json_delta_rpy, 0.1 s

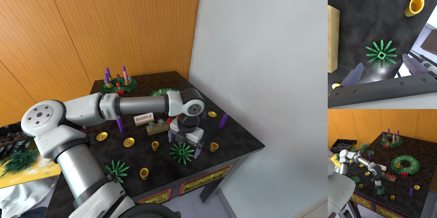R 484 -187 62, 0 0 -100, -83 -55 0, 110. Base. Head -18 38. Camera 252 -27 472, 75 -25 -62, -31 -95 0

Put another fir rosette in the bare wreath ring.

{"arm": {"position": {"x": 0.9, "y": -0.3, "z": -6.0}}}
